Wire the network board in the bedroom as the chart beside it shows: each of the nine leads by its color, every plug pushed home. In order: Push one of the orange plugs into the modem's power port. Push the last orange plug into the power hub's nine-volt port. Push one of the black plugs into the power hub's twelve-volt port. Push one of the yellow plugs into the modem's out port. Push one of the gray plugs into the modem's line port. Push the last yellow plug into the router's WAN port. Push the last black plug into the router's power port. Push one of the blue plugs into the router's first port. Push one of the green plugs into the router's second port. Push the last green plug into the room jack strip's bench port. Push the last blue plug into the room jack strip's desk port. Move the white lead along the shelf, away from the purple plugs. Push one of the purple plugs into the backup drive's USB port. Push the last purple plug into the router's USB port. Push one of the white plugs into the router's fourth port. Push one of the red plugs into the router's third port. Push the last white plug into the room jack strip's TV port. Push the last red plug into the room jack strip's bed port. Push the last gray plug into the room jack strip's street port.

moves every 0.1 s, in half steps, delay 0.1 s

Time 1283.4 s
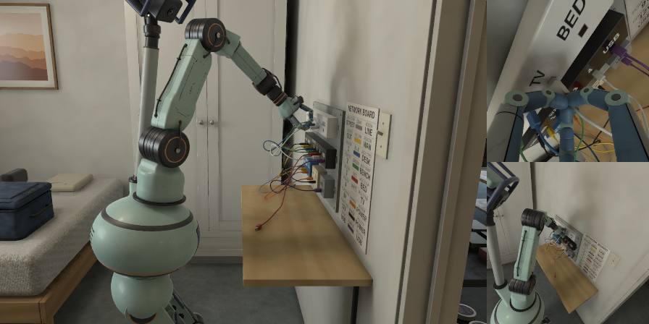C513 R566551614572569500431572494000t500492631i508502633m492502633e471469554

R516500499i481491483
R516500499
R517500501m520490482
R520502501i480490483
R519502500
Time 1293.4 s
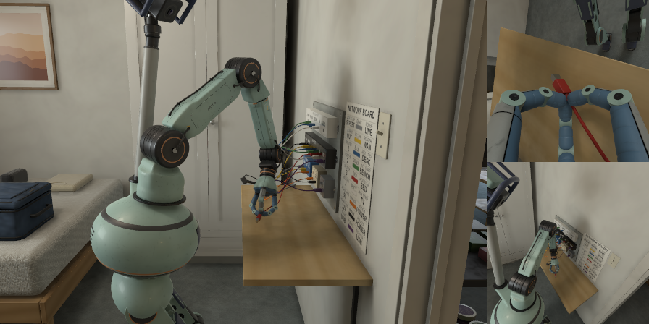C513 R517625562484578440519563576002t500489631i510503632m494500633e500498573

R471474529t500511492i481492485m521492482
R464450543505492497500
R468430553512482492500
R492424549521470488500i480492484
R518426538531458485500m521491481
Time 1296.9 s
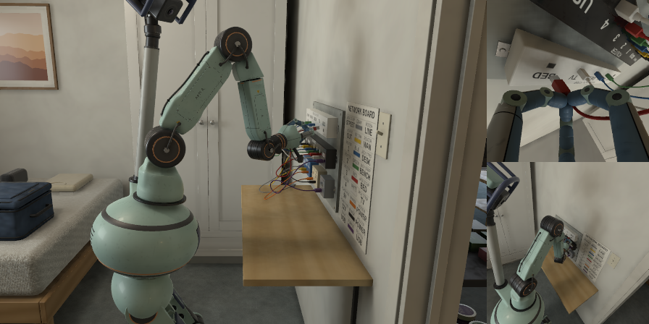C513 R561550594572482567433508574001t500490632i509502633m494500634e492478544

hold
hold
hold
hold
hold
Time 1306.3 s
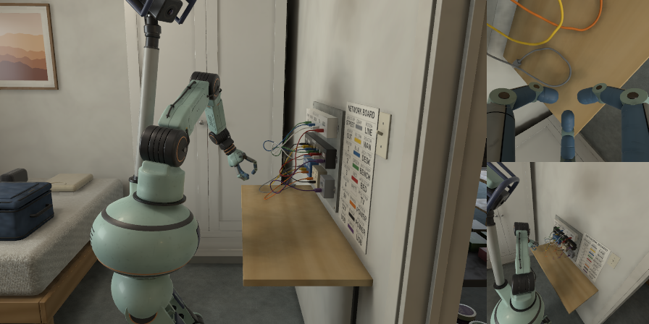C513 R509619672559581500419559499028t500478633i519511632m481511632e464510608

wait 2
Rt500501500i500500501m500500501
Rt500509503i498499505m501499505
Rt500526507i496499515m503498515
Rt500541504i496501520m502498520
Rt500544495i494501516m504497516
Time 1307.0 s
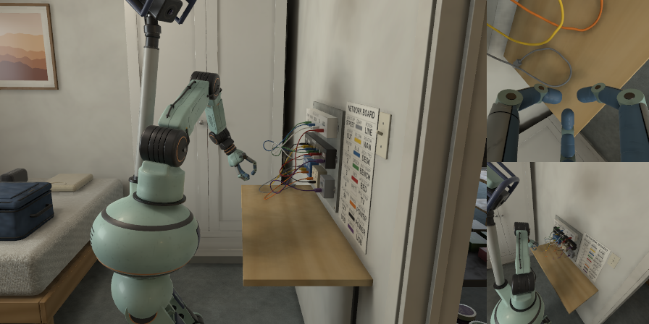C513 R509619672559581501419559499021t500487637i518511639m481511639e464510607

Rt500531490
hold
Rt500503498
Rt500495504i497497497m503498497
Rt500486509i497495486m505498486
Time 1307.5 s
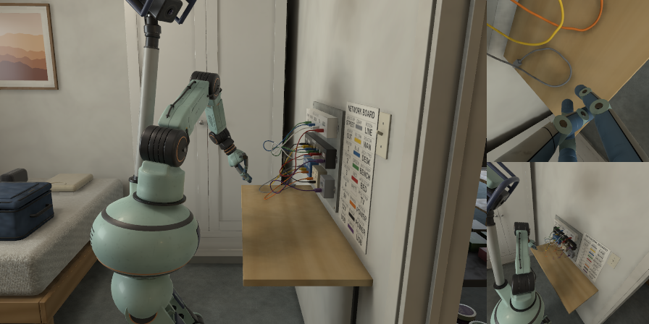C513 R509619672559581501419559499029t500531632i513513655m485508655e464510607

Rt500480511i500496468m502500467
Rt500479510i507500460m498502460
Rt500481508i509504468m493505471
Rt500483508m497504483
Rt500492503i503503496m497503492
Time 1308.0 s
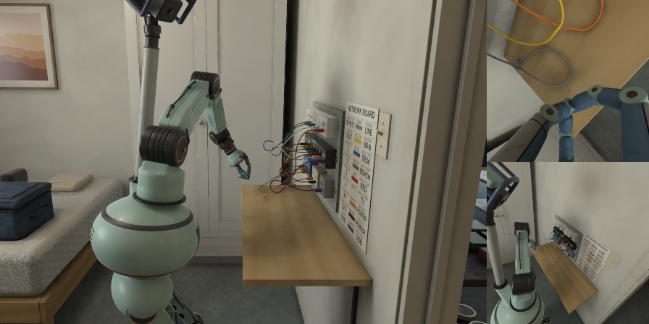C513 R509619672559581501419559499011t500510643i514507616m487507617e464510607

Rt500496501i501501497
R506504501i500500498m498501497
R534526504
R563546509
R569548507
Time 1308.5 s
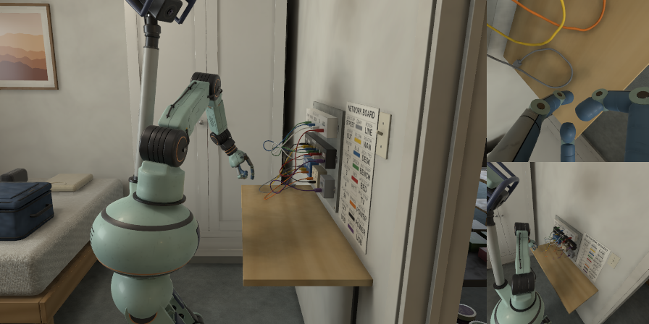C513 R512621673559581501419559499010t500500646i516510608m483509608e465512608

R560538504
R539532501
R522528500
R507522500
R500518500
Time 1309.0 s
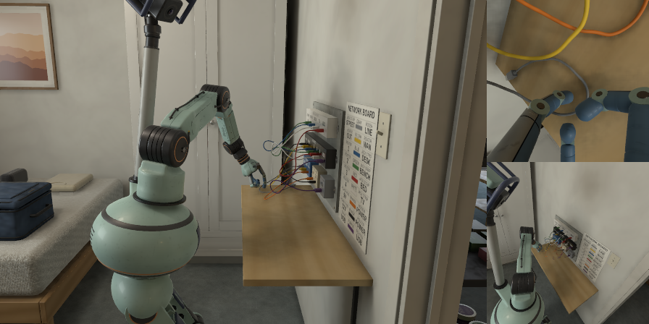C513 R525631674559581501419559499010t500500647i516510608m483510608e473522610

R486510497
R472504494
R458498492
R448500487
R447500475
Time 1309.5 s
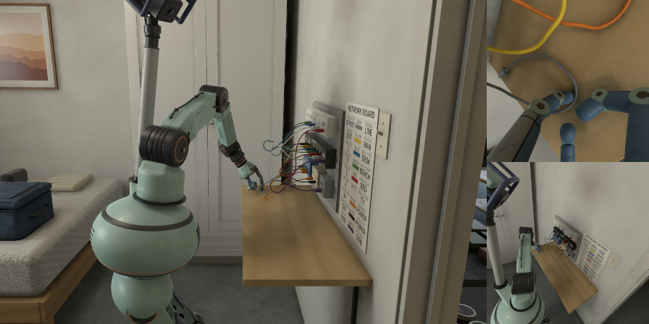C513 R520634673559581501419559499010t500500647i516510608m483510608e470522611

R454500466
R462502453
R472502447t500504498
R481500443t500504498
R487500441
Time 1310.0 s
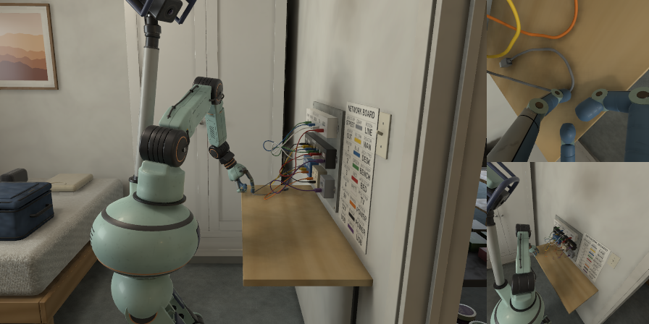C513 R509634662559581501419559499011t500498648i516510608m483510608e466514609

R494500440t500501500
R495502438498500501500t500499500
R498500439
R502500441
R502500438
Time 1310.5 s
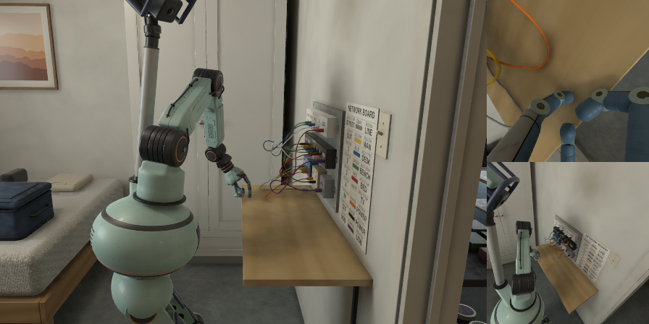C513 R507634646559581501419559499010t500500646i516510608m483510608e467506604

R504500440
R505500442
R507500445
R506500458
R503502472
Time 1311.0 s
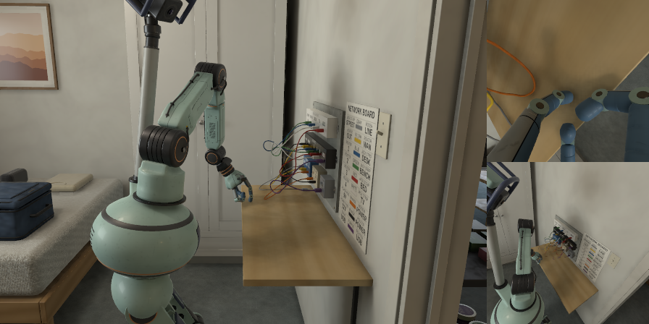C513 R508634631559581501419559499010t500500646i516510608m483510608e470501600

R501500487
hold
R502500499
hold
R499498503
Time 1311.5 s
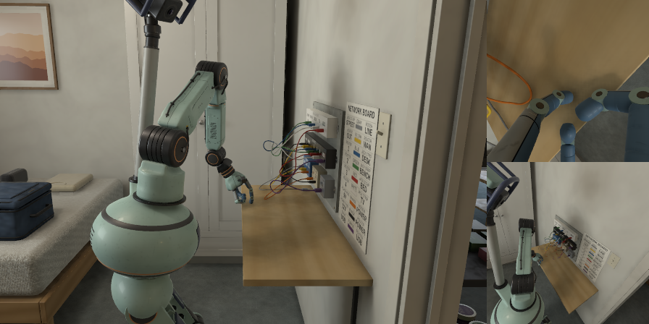C513 R508634627559581501419559499010t500500646i516510608m483510608e471500598

R499480517
R497460535
R495448568
R495446597
R495460611
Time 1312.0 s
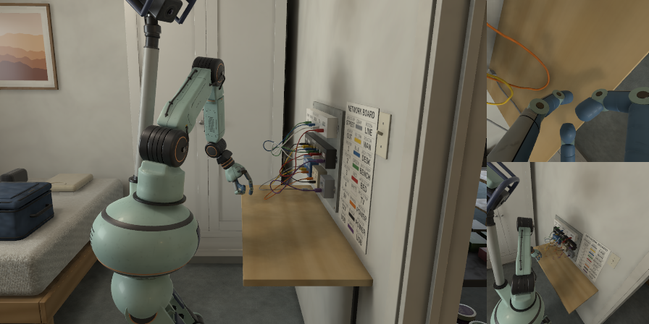C513 R508625638559581501419559499010t500500646i516510608m483510608e468497597

R496474620
R498488616
R499496611
R502502602
R504504589
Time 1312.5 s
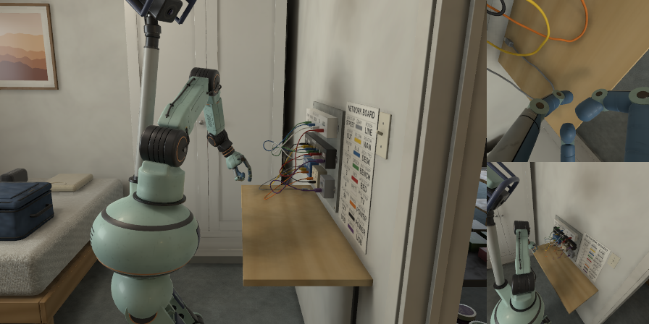C513 R507620668558581500419558499010t500500646i516510608m483510608e464506605

R504504564
R503504541
R502502521
hold
R500500500
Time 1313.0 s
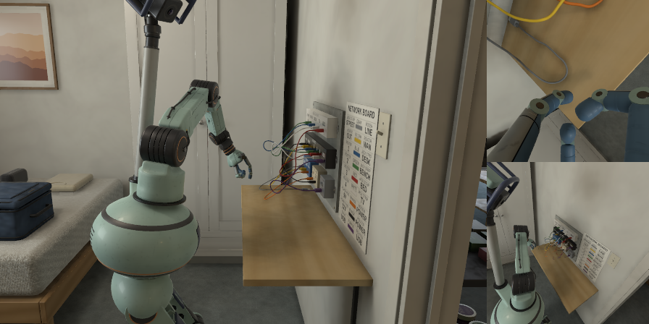C513 R507621681559581500419559499010t500500646i516510608m483510608e462518612

hold
R507504500
R538518503
R570532504
R582536504502500499500
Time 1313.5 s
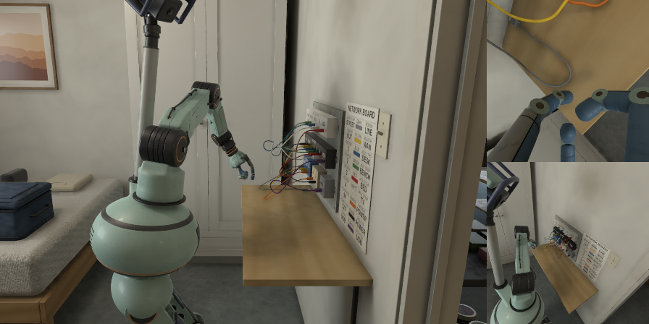C513 R513624681559581501419559499010t500500646i516510608m483510608e464519612

R567530504
R544530502
R522530500
R508530502
R501526502
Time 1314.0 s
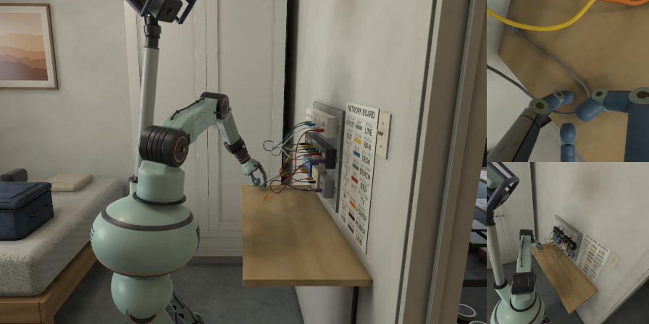C513 R526632682559581501419559499010t500500646i516510608m483510608e472529613

R500516500
R499506498
hold
hold
R488506496t500501500
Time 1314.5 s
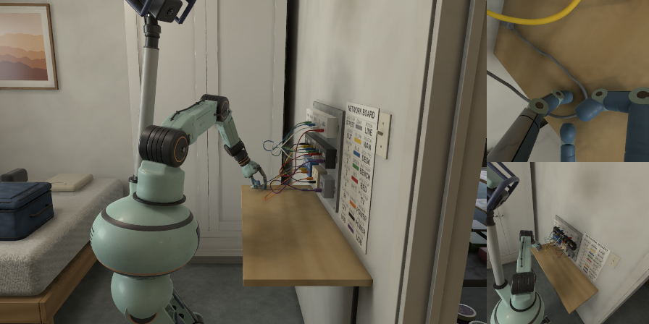C513 R526635682559581502419559499010t500499646i516510608m483510608e472532614

R474506493t500502500
R461504488
R452504482
R448504477499500503500t500507497
R450504471t500507497
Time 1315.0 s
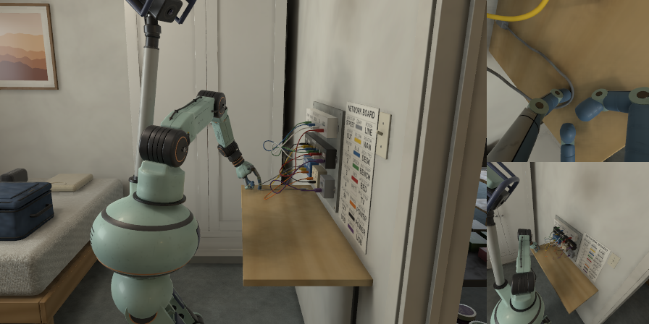C513 R517635679559580502420559499012t500496649i516510608m483510608e469528614

R460504462t500508496
R469506453t500508496
R475506447t500509495
R480506444t500510495
R483506442t500511494
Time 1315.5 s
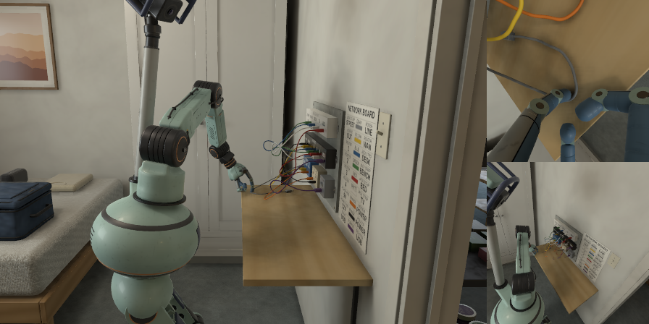C513 R509635668559581502419559499012t500496649i516510608m483510608e465518611

R487506441t500511494
R489506440t500511494
R492508441t500510494
R496508440t500510494
R498508439
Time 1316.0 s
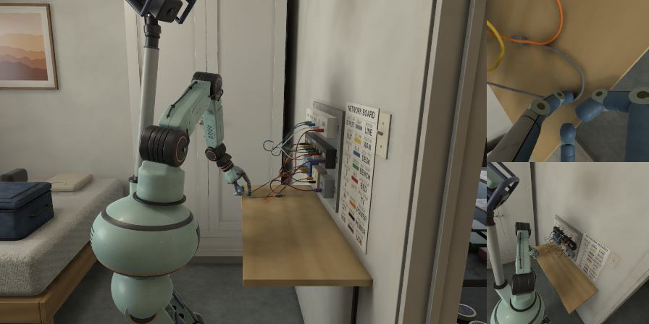C513 R506634654559581503419559499010t500500647i516510608m483510608e466510607

R500508438
R500508438t500506496
R502510438t500505497
R505510439t500504498
R505508439t500503499
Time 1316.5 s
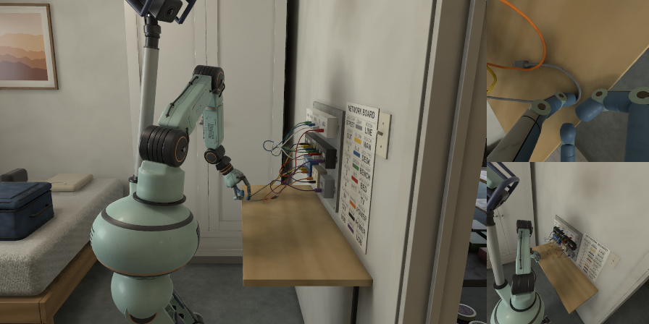C513 R506634639559581503419559499012t500504644i516510608m483510608e468504603

R506508436t500502499
R507510438t500502499
R507510438t500501500
R507508438
R508508440t500502500
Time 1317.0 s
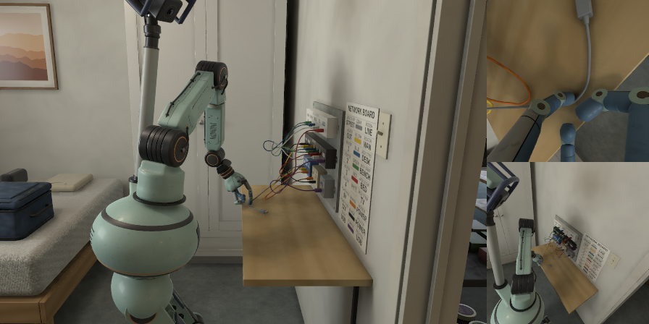C513 R508634624559581503419559499011t500502646i516510608m483510608e471500598

R510508438t500502500
R510508438t500501500
R509508441
R510508446
R509508456
